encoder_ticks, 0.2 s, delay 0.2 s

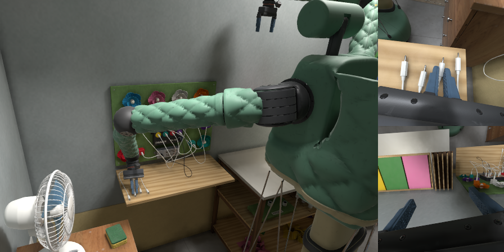R joints -18 135 40 101 -46 93 -144, 660 -337 883, 0 0 -100, 0 100 0, 110. L joints 74 42 -122 68 101 -83 8, 696 481 18, -58 18 -79, 29 96 0, 10. Torso joints 903. Base. Camera -402 910 906, 76 -53 -38, -56 -83 5
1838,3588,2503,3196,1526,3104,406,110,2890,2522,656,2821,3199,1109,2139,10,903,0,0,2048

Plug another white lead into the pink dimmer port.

1839,3588,2503,3197,1526,3104,407,110,2947,2569,648,2960,3077,1172,2088,0,903,0,0,2048
